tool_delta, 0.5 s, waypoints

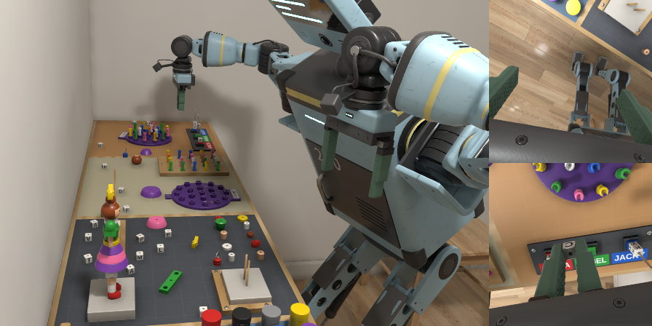R -190 442 1698, 0 100 -1, -27 1 96, 13. L 201 296 766, 0 100 0, -50 0 87, 110. Base. Camera 576, 3 35 94, 100 -8 0

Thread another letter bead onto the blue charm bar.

R436590503500500505494 L500500499 B499500499
